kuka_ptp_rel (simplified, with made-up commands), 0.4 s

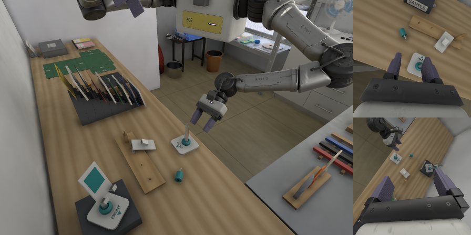R joints 83 27 -54 105 -86 80 -42, 496 -6 502, 12 67 -73, 84 32 44, 94. L joints 62 61 -102 130 2 -61 -88, 451 241 141, 75 -12 -65, -12 -99 4, 48. Torso joints 414. Camera 917 478 609, -61 -46 -65, -60 80 1

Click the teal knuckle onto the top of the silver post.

L: PTP_REL {A1 4.86, A2 -9.84, A3 4.17, A4 -10.90, A5 17.80, A6 -14.07, A7 5.87}
